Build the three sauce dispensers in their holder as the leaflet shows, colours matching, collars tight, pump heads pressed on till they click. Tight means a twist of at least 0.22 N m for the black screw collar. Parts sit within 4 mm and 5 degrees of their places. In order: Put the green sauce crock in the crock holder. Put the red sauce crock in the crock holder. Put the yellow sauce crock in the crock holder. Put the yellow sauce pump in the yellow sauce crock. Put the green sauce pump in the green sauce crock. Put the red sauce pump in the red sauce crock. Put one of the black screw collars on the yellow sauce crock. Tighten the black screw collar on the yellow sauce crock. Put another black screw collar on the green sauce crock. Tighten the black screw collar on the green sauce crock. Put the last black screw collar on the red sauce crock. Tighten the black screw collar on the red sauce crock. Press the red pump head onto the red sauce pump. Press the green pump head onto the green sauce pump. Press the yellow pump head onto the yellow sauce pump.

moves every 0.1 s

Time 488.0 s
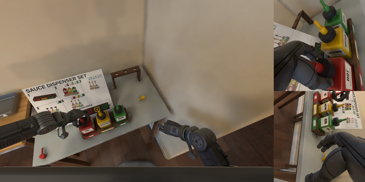C555 R542654297511591540404500527062t512502604i520577605m505576605r492534555l482533550e583614205 L428655309500600500443500418045t516490605i520432605m504433605r491464547l482465542e375570243 E500555

Lt498505500i500496500m501495500r500502503l500501503
Lt497503500i500498500m501496500r500501503
Lt497501500m501499500r500501504l501502505
Lt498499500i500501500l500501502
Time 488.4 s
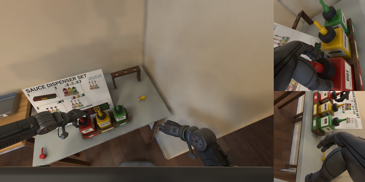C555 R542654297511591540404500527062t512502604i520577605m505576605r492534555l482533550e583614205 L428655309500600500443500418052t514494605i520429605m505429605r491465550l482466546e375570243 E500555

hold
Lr500500502l500500501
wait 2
R499494503500503503500 L501492499t500504500i500496500m500496500r500500502l500500501
R496487508499507506500 L502483499t500505500i500494500m500494500l500500501
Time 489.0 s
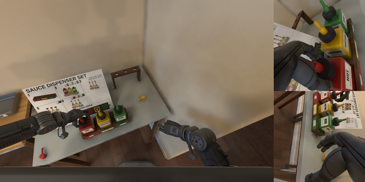C555 R542653297511591540404499527062t512502604i520577605m505576605r492534555l482533550e583614205 L428655309500600500443500418052t513493605i520429605m505429605r491465553l482467548e375569243 E500555

R492475516498514511500 L507470500499500498500l500500501
R488464523497520516500 L514460502497499496500r500501501l501500501
R484452531497527522500 L526452504495499492500
R481444536496531526500e468519528 L537448506492498488500l501500501
